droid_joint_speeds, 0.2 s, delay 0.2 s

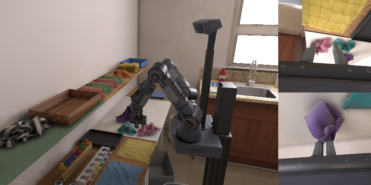R joints 40 44 16 90 -60 17 26, 570 -444 904, 48 -8 -87, 16 99 0, 6. L joints -15 39 -7 116 33 27 -110, 401 32 948, 0 -49 -87, 100 0 0, 42. Torso joints 593. Base. Camera 178 1324 1670, 17 -93 -33, -98 -18 1

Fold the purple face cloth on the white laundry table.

[0.44, -0.41, 0.39, 0.28, 0.41, 0.35, -0.56, 0.94, 0.37, 0.05, 0.39, -0.04, 0.23, 0.04, -0.33, 0.62, 0.000, 0.000, 0.000, 0.00]
